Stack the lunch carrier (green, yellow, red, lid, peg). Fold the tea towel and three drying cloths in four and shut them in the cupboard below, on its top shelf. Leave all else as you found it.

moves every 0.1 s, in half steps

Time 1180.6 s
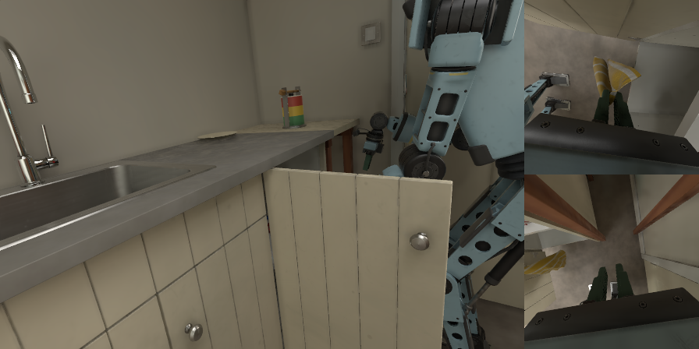C515 R606587546478597514555500584017e687556509 L535641451501600500426501568010e599553426

hold
hold
hold
hold
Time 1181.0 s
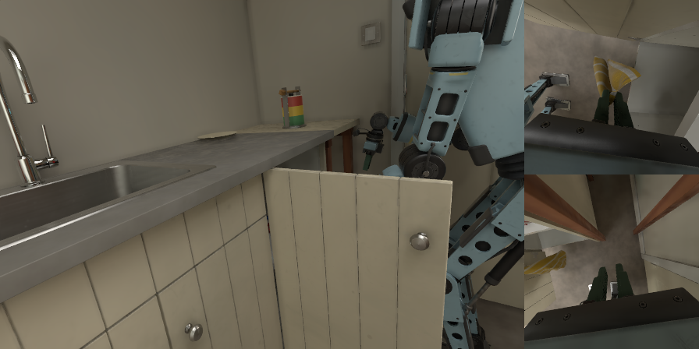C515 R606587546478597514555500584017e687556509 L535641451501600500426501568010e599553426

hold
hold
hold
hold
hold
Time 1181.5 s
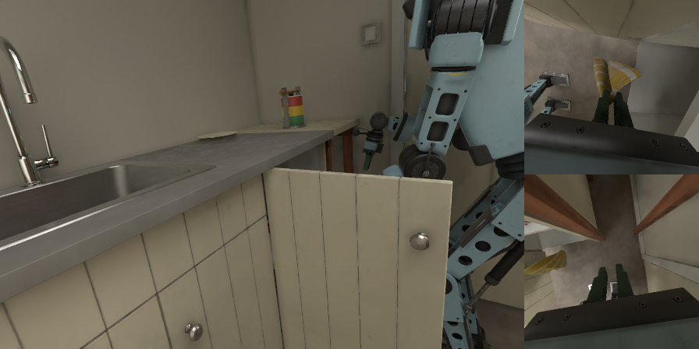C515 R606587546478597514555500584017e687556509 L535641451501600500426501568010e599553426

hold
hold
hold
hold
